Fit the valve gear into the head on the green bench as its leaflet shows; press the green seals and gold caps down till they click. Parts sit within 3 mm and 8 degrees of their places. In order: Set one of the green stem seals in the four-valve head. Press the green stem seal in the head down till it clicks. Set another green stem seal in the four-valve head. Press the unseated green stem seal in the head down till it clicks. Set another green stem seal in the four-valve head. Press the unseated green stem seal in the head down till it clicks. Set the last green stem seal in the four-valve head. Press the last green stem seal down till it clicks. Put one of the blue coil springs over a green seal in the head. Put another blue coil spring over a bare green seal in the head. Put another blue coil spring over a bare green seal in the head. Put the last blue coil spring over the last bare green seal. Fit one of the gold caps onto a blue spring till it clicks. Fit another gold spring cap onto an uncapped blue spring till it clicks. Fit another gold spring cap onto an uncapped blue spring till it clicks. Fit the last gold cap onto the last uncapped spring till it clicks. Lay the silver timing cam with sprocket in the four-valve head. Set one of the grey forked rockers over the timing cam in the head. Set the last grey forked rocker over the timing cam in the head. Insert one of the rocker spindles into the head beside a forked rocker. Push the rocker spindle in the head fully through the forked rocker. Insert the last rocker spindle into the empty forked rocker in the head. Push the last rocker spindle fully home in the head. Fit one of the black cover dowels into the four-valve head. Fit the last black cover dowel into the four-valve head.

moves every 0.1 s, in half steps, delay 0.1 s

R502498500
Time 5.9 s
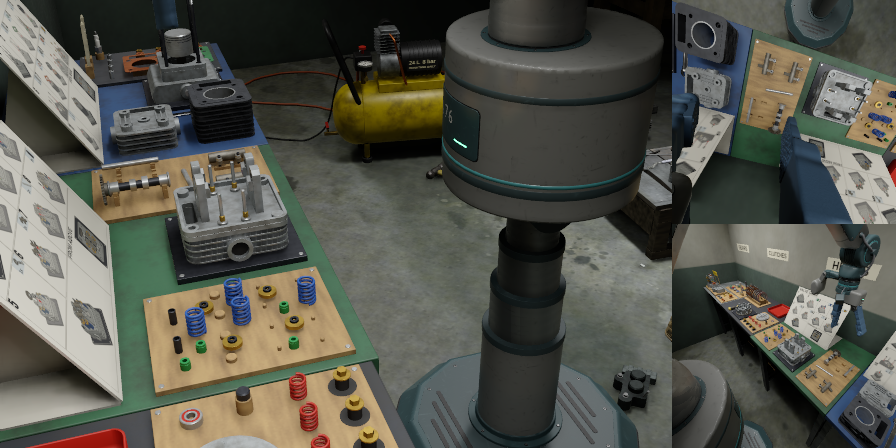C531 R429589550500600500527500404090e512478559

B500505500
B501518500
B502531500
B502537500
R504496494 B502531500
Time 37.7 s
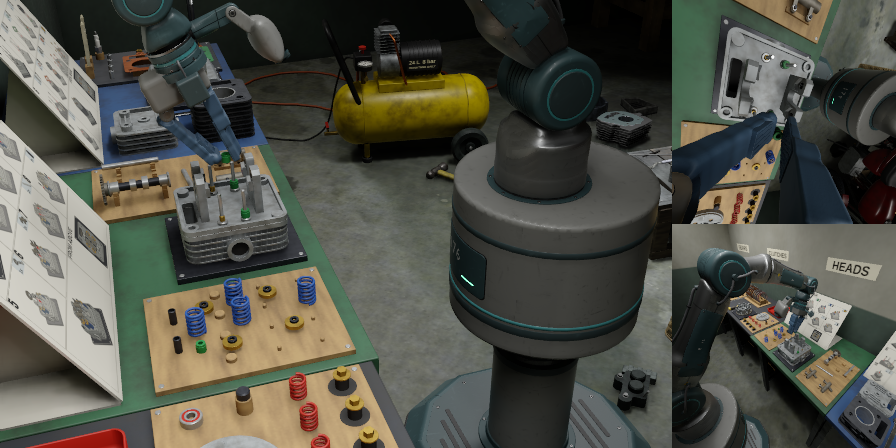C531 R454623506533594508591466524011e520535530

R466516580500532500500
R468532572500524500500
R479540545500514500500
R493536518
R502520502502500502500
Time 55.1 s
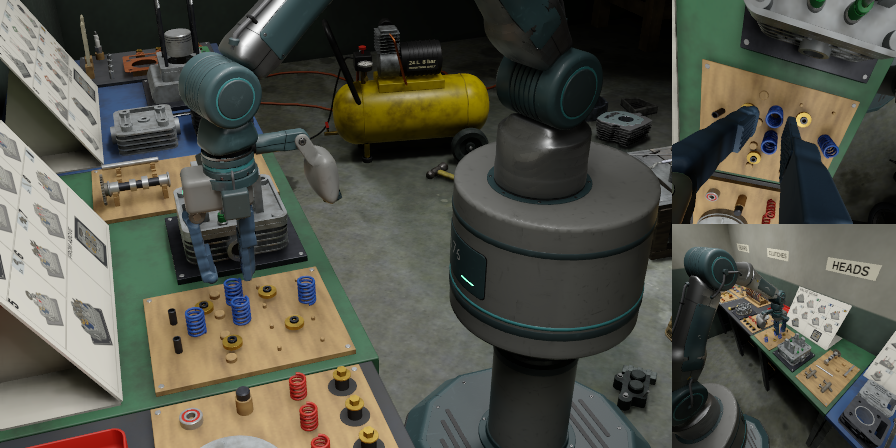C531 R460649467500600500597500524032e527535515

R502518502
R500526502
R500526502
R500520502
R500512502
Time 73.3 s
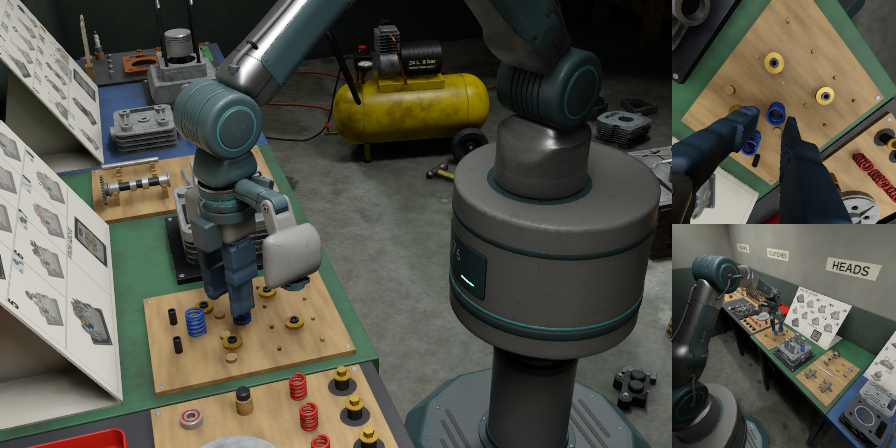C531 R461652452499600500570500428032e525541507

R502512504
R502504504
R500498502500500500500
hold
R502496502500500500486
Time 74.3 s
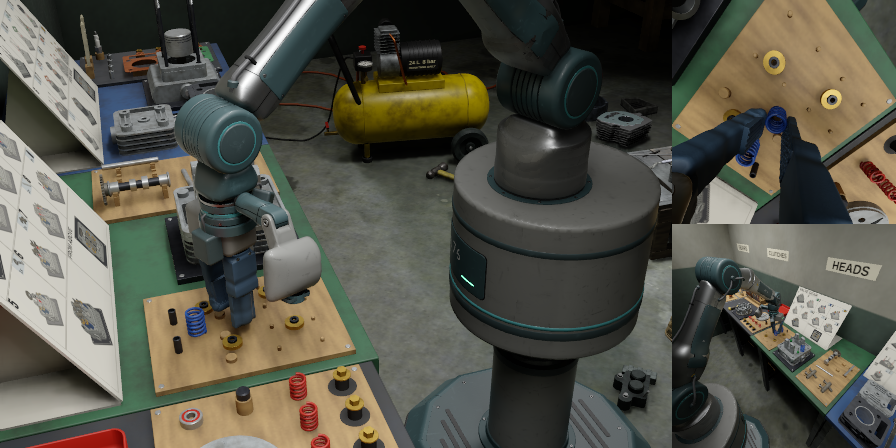C531 R461656453499600500570500428023e524542506

R502498502500500500493
R502498502500500500504
hold
hold
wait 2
R502474502
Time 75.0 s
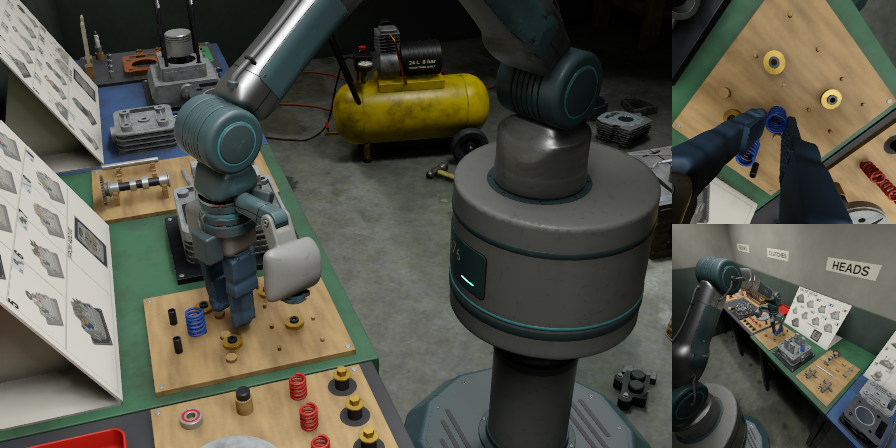C531 R461656453499600500570500428023e524542506

R500448504
R499420510500502500500
R499408522500504500500
R496408542500510500500
R492420564500514500500
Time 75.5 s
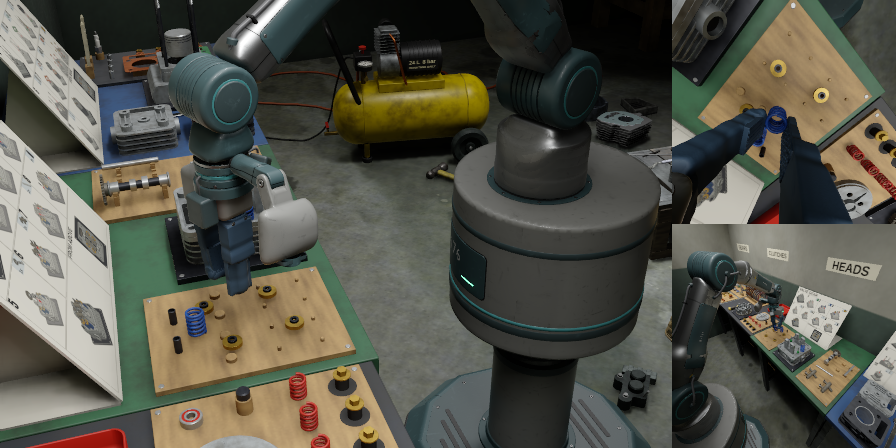C531 R460642454499600500569500427023e528537510

R489446586500516500500
R488468600500518500500
R488482608500520498500
R488484608502522500500
R486484607502522500500
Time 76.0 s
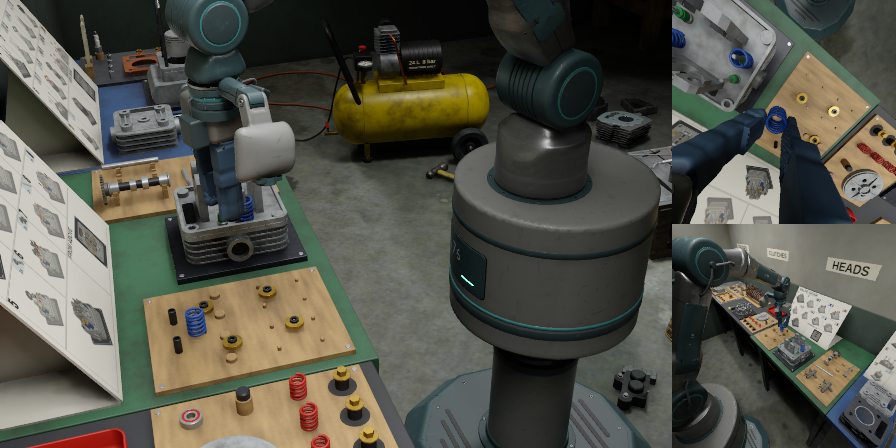C531 R457629477500600499556499417023e533529524

R486484607502520500500
R486484607502520500500
R488486606502518500500
R488490602502514500500
R489498592502512500500
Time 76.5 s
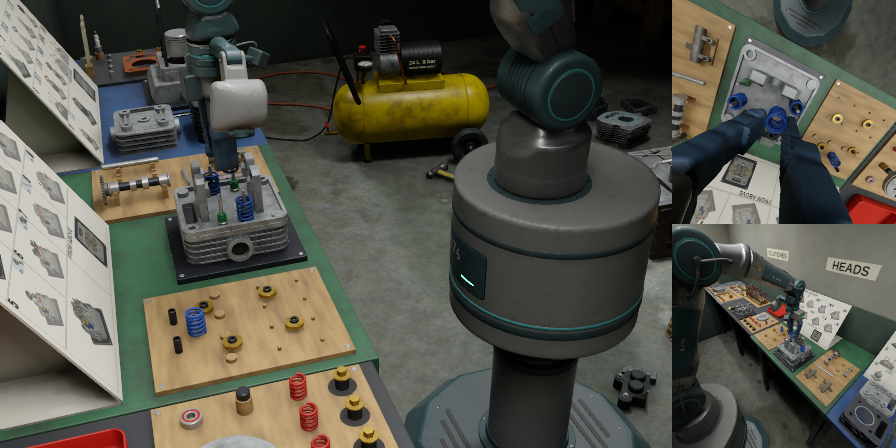C531 R453626505500600499540500408023e536525536

R493508562
R496518532502504500500
R499514512
R502504502
hold
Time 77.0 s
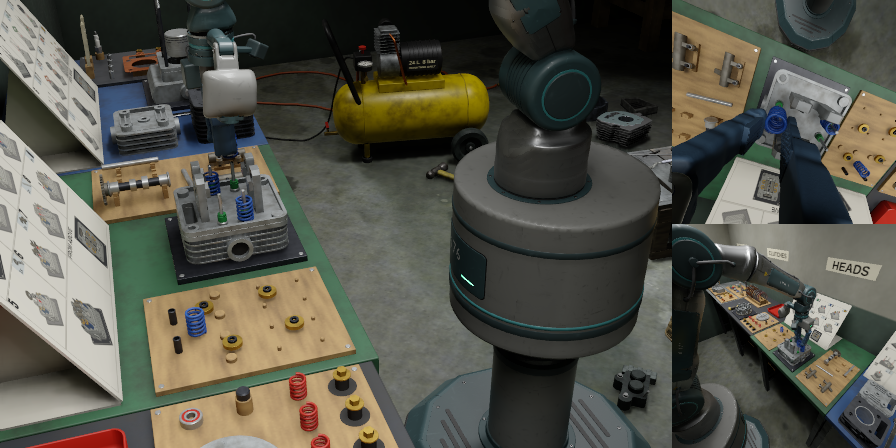C531 R450628519500600500534500406023e535525540

hold
hold
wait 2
R502498498
hold
hold
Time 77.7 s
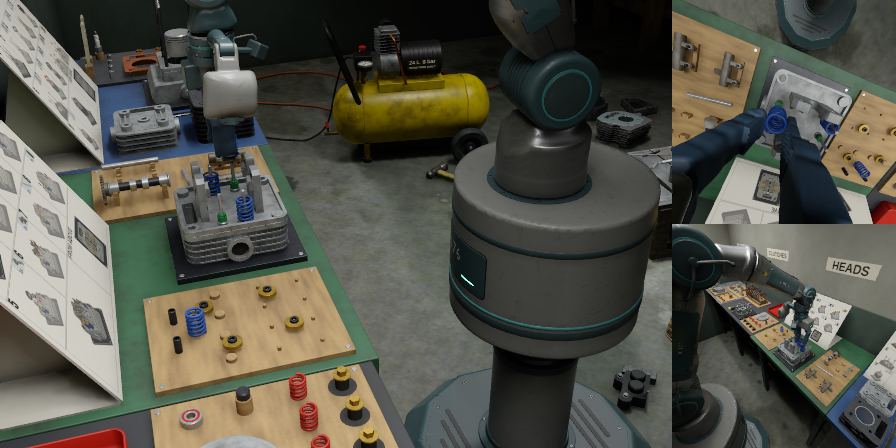C531 R451628519500600500534500406023e535525540

hold
R502508502498500500500
R502520502
R502534502
R504542500
R502538500
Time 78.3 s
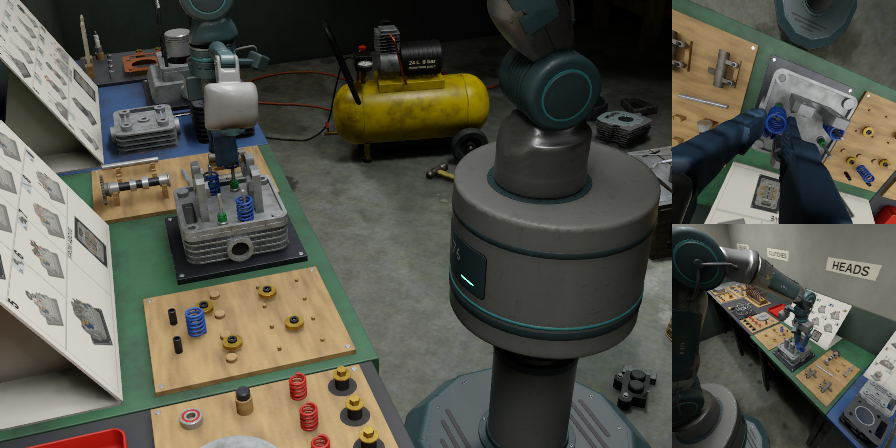C531 R451634519500600499534499406023e533525540

R502528500
R502520500
R502518500
R502514500
R502510500500500502510
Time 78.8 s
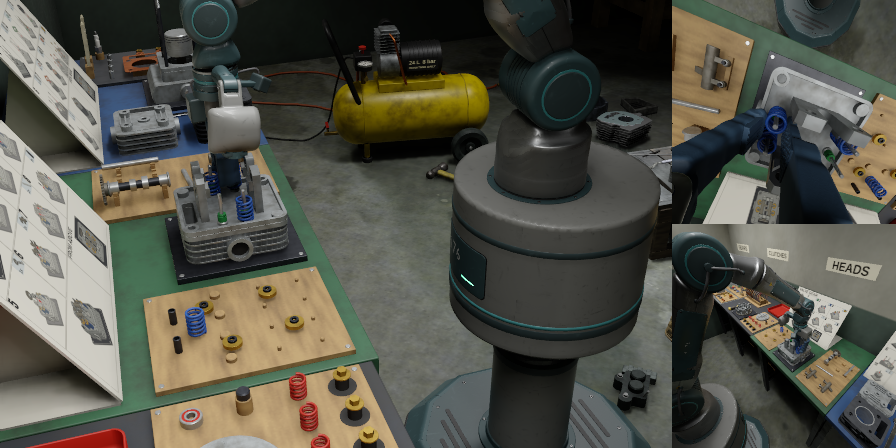C531 R451642519500600500534499406023e530527539

R502502500500500502506
hold
hold
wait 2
R502488498
R502476498
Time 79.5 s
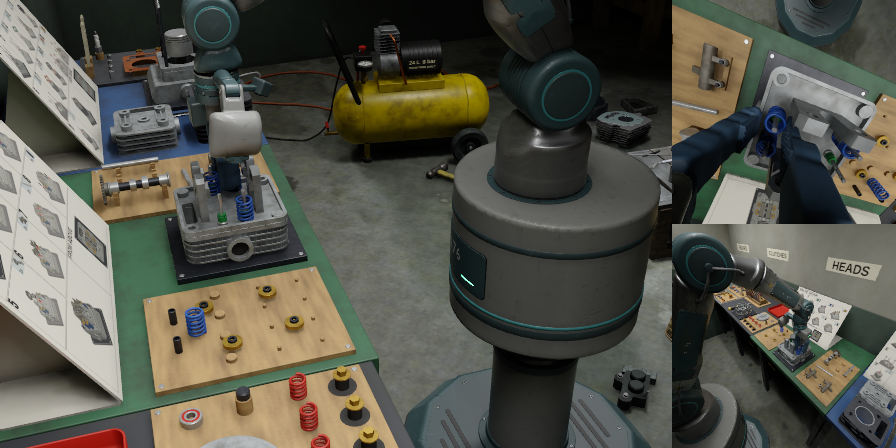C531 R451643519499600499534500406029e530527539

R502452498
R502432492500498500503
R502428466500496500500
R502440436500494500500
R501470410500492498500
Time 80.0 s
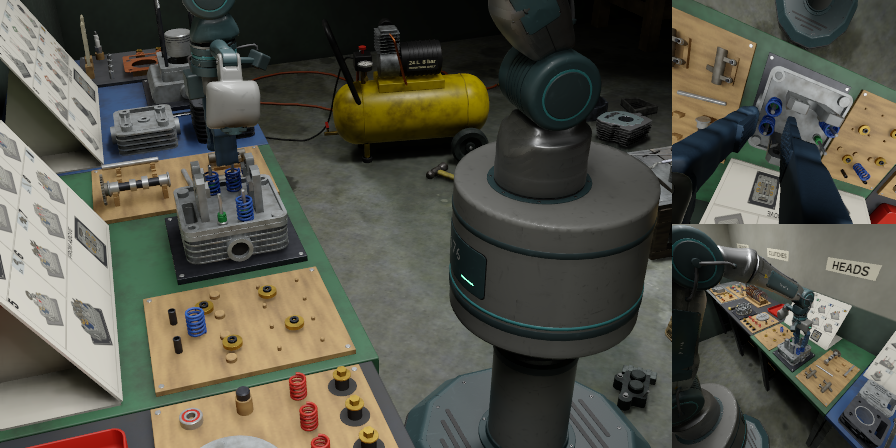C531 R451630516499600499536500407032e535525539

R500496398500490500500
R500514394500488500500
R500514394498486500500
R500514394498486500500
R500512396498486500500
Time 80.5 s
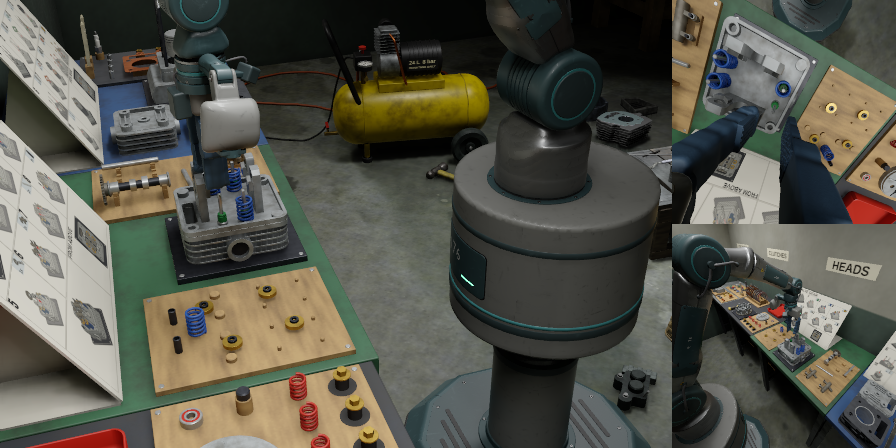C531 R451628489500600500545500411032e531529528

R502514396498486502500
R500514396498486502500
R500522400500488500500
R499534406500490500500
R500554428498492500500
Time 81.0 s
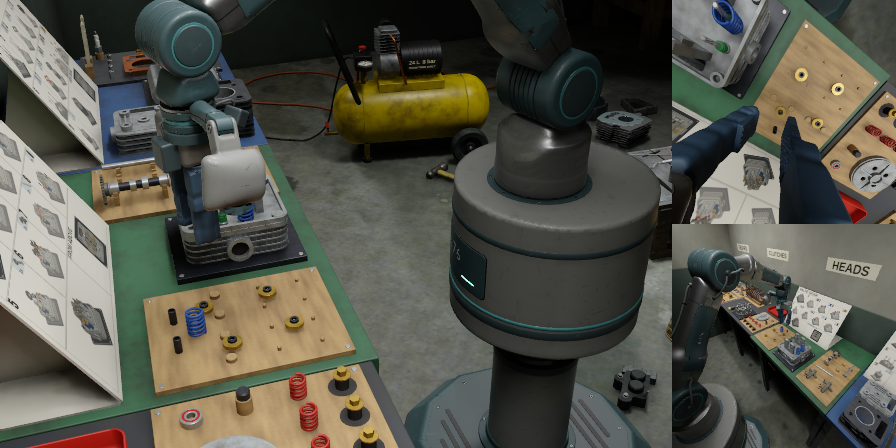C531 R451633461500600500555501417032e525538514

R501566454498494500500
R501560480
R500542496
R502518502498500502500
hold
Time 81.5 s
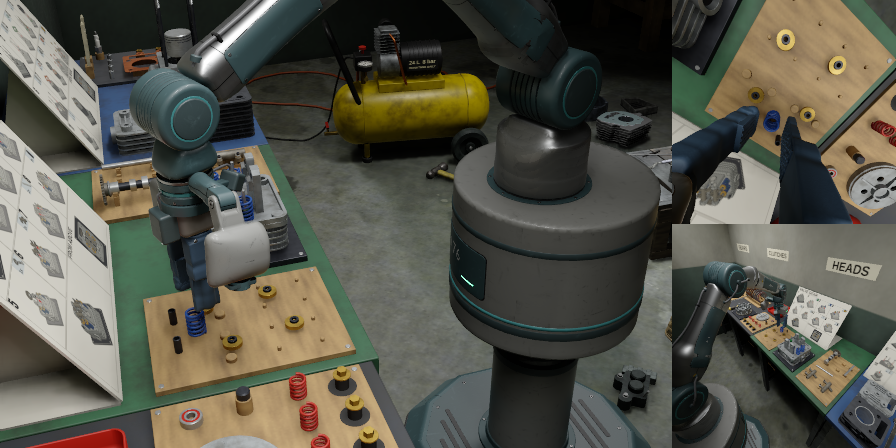C531 R451648449500600501559500419032e520546505

hold
hold
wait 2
R500498504
R500496506
hold
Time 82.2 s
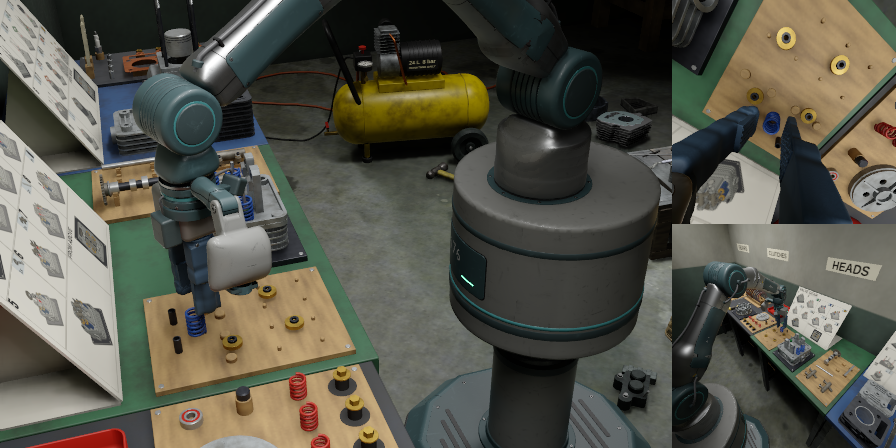C531 R451649450499600500559500419032e520546505

hold
R502498502
hold
R502504502
R502514502
R502524502
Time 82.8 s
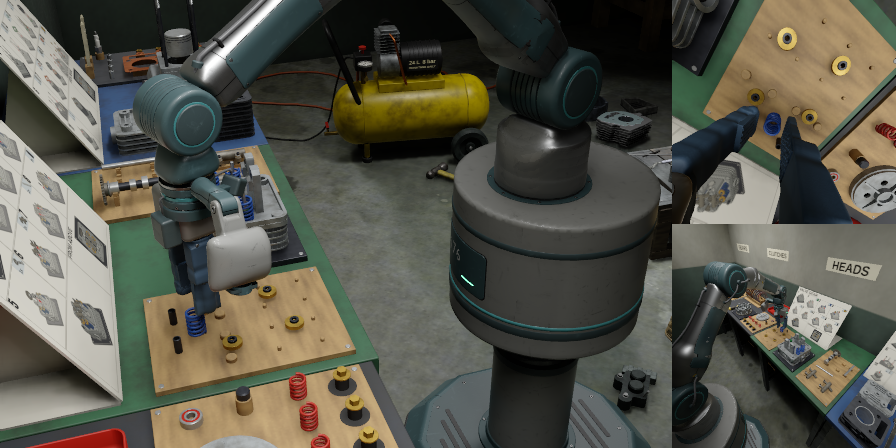C531 R451650450499600500559500419032e520546505

R500528502
R500524502
R500516504
R502508504
R502502504
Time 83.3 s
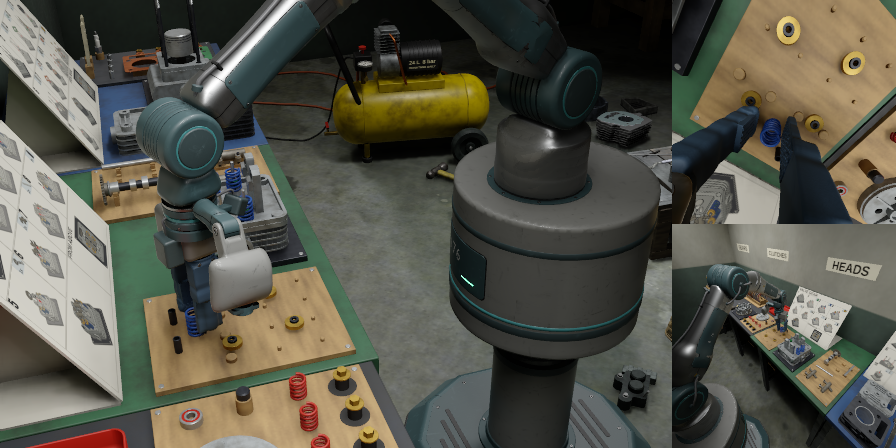C531 R451656450499600500559500419032e518548504

hold
hold
R502496502498500500486
hold
R500496502500500500500
hold
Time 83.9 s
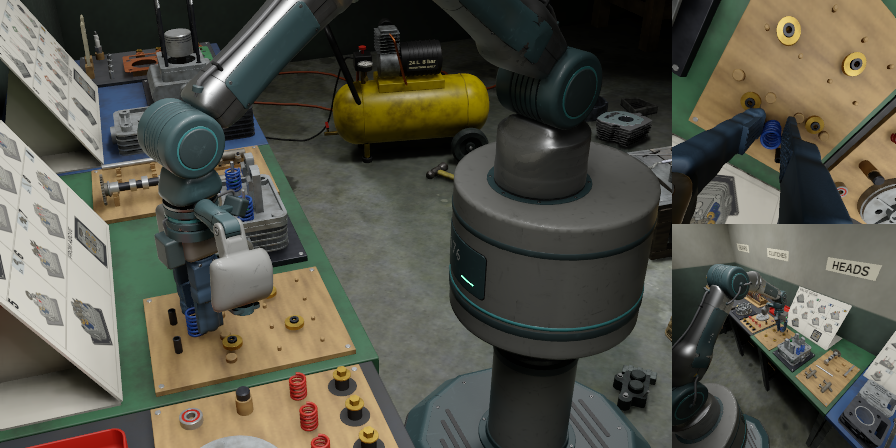C531 R451656450500600499559500419024e518548504

R502498502
hold
R502498502500500500493
hold
R502498502500500500504
